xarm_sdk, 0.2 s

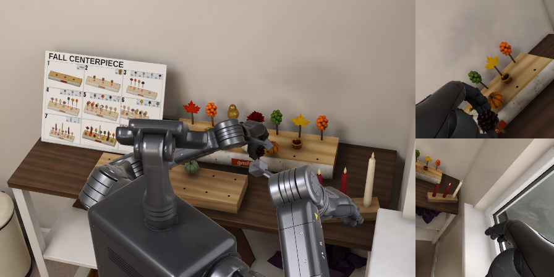R 187 -262 460, 0 0 -100, 100 0 0, 96, tips 15 -12 123, 21 106 124, 4 106 125, -13 107 122, -28 104 102. L 563 257 128, 22 7 -97, -92 -31 -23, 31, tips 15 -24 124, 23 -70 125, 7 -69 125, -10 -41 57, -21 -41 53. Base. Camera -560 -802 1446, 51 58 -63, 72 -69 -6
right.set_servo_cartesian([187.3, -262.2, 459.6, 180.0, -0.1, 90.0])
right.set_gripper_position(850)
right.move_thumb(15.0, -12.1, 123.1)
right.move_index(21.1, 105.7, 124.2)
right.move_middle(3.9, 106.3, 125.3)
right.move_ring(-12.5, 106.7, 121.6)
right.move_little(-28.2, 104.4, 102.2)
left.set_servo_cartesian([563.3, 257.4, 128.3, -166.5, 0.0, -71.3])
left.set_gripper_position(274)
left.move_thumb(14.9, -23.7, 123.9)
left.move_index(23.4, -69.8, 125.0)
left.move_middle(6.7, -69.4, 125.2)
left.move_ring(-9.6, -40.6, 57.3)
left.move_little(-21.4, -40.5, 52.6)
base.move(0.0, 0.0, 0.0)

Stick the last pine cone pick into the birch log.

right.set_servo_cartesian([187.4, -262.4, 459.5, 180.0, -0.1, 90.0])
right.move_thumb(14.9, -12.0, 123.1)
right.move_index(21.1, 105.6, 124.3)
right.move_ring(-12.6, 106.7, 121.6)
left.set_servo_cartesian([617.7, 236.1, 133.2, -166.1, -0.1, -71.3])
left.set_gripper_position(143)
left.move_thumb(15.9, -35.5, 121.0)
left.move_index(22.7, -63.3, 123.6)
left.move_middle(6.4, -62.9, 122.8)
left.move_ring(-10.1, -41.2, 56.6)
left.move_little(-21.3, -41.0, 51.6)
base.move(0.0, 0.2, 0.0)
